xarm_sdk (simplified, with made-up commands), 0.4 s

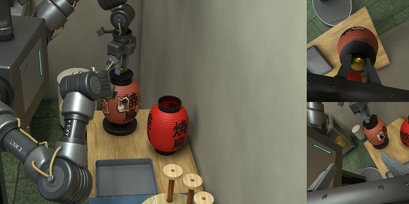R 345 -84 357, -23 81 -54, 93 2 -37, 110. L 392 212 258, 0 0 -100, 49 87 0, 31. Camera 605 -1321 1137, -5 84 -55, 99 10 6
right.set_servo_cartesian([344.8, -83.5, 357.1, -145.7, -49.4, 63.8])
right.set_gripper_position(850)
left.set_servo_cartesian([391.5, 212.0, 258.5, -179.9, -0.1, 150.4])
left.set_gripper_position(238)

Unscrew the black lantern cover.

right.set_servo_cartesian([344.8, -83.4, 357.5, -145.7, -49.4, 63.8])
left.set_servo_cartesian([391.7, 212.0, 257.9, -179.9, -0.1, 151.2])
left.set_gripper_position(354)
